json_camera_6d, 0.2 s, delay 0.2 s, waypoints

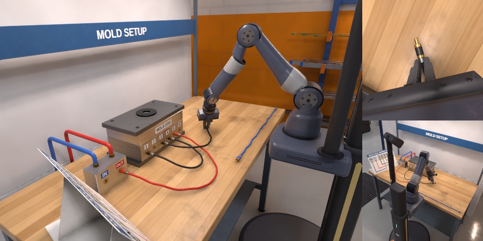R 144 33 1386, -3 70 71, 98 -10 14, 10. Base. Camera 588, -3 -92 -39
{"arm": {"position": [0.144, 0.033, 1.386], "rotation": [-0.172, -0.703, 0.691, 0.985, -0.101, 0.142], "gripper": 0.010}, "base": [0.000, 0.000, 0.000]}

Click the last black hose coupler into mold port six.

{"arm": {"position": [0.143, 0.028, 1.384], "rotation": [-0.183, -0.701, 0.689, 0.982, -0.104, 0.155], "gripper": 0.000}, "base": [0.000, 0.000, 0.000]}
